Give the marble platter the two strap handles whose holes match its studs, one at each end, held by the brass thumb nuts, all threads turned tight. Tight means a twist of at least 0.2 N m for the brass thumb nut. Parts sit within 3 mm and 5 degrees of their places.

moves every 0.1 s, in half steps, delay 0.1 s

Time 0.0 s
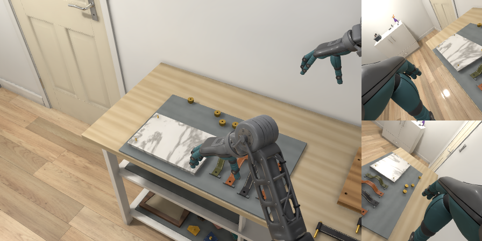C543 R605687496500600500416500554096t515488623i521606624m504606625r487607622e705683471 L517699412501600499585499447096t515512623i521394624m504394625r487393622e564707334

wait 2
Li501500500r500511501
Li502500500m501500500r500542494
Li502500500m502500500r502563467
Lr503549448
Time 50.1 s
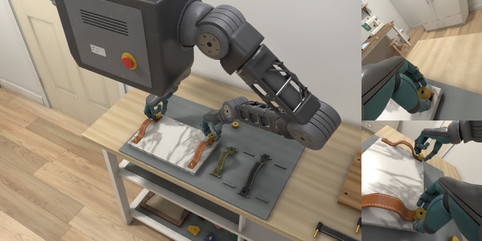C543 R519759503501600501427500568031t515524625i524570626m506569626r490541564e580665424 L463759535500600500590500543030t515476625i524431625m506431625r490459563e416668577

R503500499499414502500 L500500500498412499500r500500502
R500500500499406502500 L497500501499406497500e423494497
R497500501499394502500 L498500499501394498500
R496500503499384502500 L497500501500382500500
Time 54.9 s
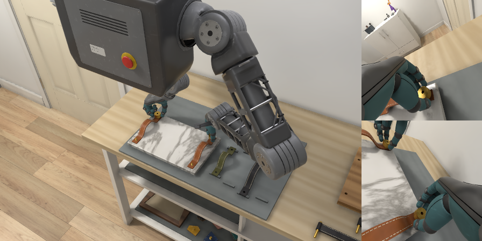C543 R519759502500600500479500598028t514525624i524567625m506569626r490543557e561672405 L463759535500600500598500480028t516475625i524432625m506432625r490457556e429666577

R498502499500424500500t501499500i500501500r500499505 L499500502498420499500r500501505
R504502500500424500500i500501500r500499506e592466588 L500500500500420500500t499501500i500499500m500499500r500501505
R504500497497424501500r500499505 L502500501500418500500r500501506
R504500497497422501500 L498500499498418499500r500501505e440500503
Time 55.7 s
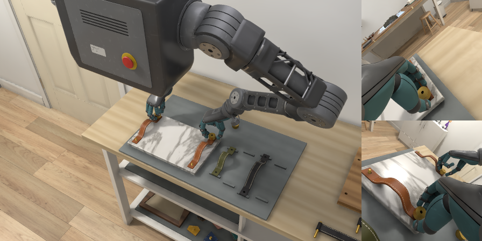C543 R519759503501600500403500523030t515524624i524569625m506570626r490540566e585664438 L462759535500600501554500584030t515476625i524431625m506431625r490460566e403667577

R498500504499378502500 L497500501499378497500e391482480
R498500504500376500500 L497500501501376498500
R499500502498382499500 L497500501499380497500
R500500500498390499500 L499500497499390497500
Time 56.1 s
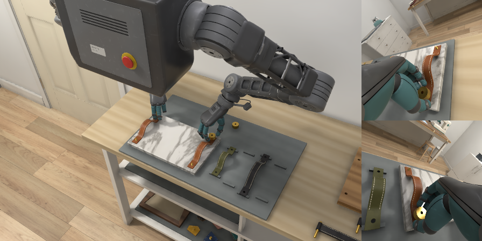C543 R518759503500600501418500443030t515524624i524569625m506570626r490540566e581668459 L462759535499600501471499596030t515476625i524431625m506431625r490460566e382664571

R500498500498394499500 L499500497499400497500
R499498502498394499500 L502498496499410497500
R499500502498394499500 L500498496499418497500
R499500502499394497500 L501498494501424498500
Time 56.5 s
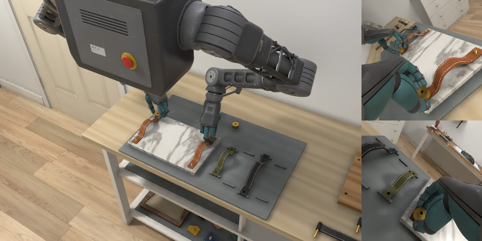C543 R518758503499600500480500402030t515524624i524569625m506570626r490540566e574669476 L462759535499600500416499554030t515476625i524431625m506431625r490460566e369662563

R500500500501396498500 L501500494501426498500
R498500499500406500500t500505500i500495500m500494500 L502500496501432498500t500494500i500504500m500505500
R500500500498424499500e480486548 L501502498501442498500e468526414
R499498502498448499500t500505500i500495500m500494500 L500500500500458500500t500494500i500504500m500505500
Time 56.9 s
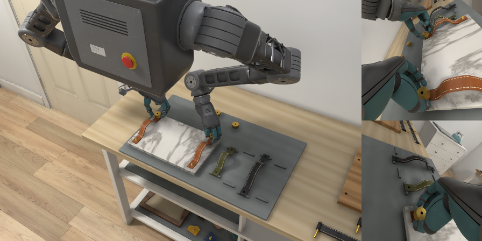C543 R518759503499600500548500412025t515527624i524566625m506567626r490540566e569667487 L463759534500600500400500507025t515473625i524433625m506433625r490460566e360667546

R501500503500476500500t500502500i500495500m500496500 Lt500499500i500504500m501500500
R500500500t500503499i500498499m500497498 L499500502502494501500i500504500
Rt500508498i499497499m500496498r500500497 Lt501494499i499501500m500504499
R499500502t501511497i499497499m500495498 L500502500t501489497i499502499m499506498r500500497
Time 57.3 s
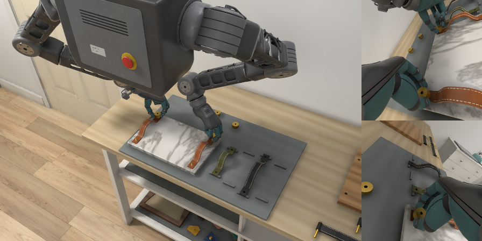C543 R518758503500600500561500421020t515528624i524564625m506564626r490540566e568667489 L462759535500600500400500493022t515472625i524436626m507433626r490460566e359668541

Rt500507498i499498499m500497498r500500497 Lt501490497
Ri499497499m500496498r500500497 Lt501492498r500500497
R500500500500504500500r500500497 L502500501500504500500r500500497
R500498500500524500500r500500497 L502500501500520500500t500492498r500500497
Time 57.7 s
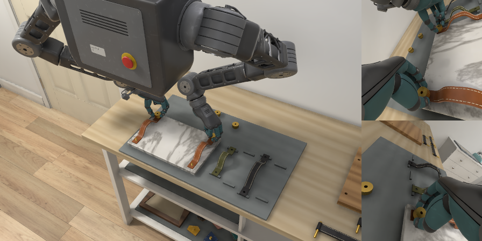C543 R517759503500600500561500421020t515529624i523564625m506564625r490541561e568667489 L462759534500600500400500494020t515470624i524436625m506434625r490460563e359668542

R502498501500548500500 L500500500500538500500r500500497
R502500501500572500500r500501497 L500500500500554500500e527476574
R500500500500588500500 L500500500500564500500t500490497i499503499r500499497
R501500498500600500500 L502500501500572500500t499492498e547474587
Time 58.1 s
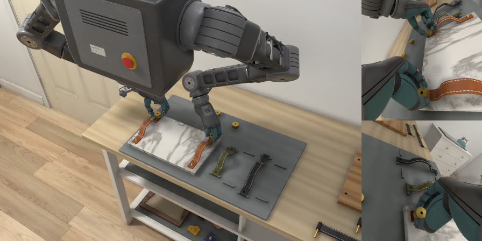C543 R518759503500600500527500404020t515529624i523564625m506564625r490541558e571669481 L462759534500600500403500523020t515470625i524436625m506435625r490460559e364664556

R501498498500606500500i500497499r500501499 L501500503500578500500t499490497
R501498498500608500500 L501500503499584502500t499489497i500504499m500505498r500499499
R501500498500604500500 L501500503499592502500t499488497
R501500498500602500500 L502500501499600502500m500506498r500499499
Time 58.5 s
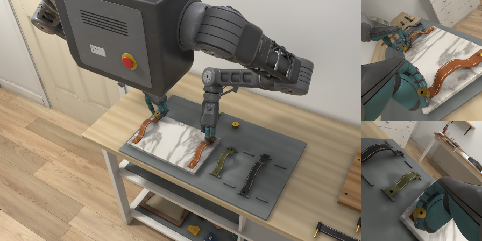C543 R518759503500600500454500411020t515529624i524564625m506564625r490542557e578670466 L462759535500600501430500571019t516469624i524436625m506435625r490458557e376661570

R501500498500608500500t501508498i499497499r500501499e530486410 L503500499500612500500t498489497r499499499
R501500498500616500500t501507499 L503500499502622501500
R501498498500620500500t502508498 L504500497501626503500
R499500497500620500500t502509498i499496499m500495498 L504500497501626503500
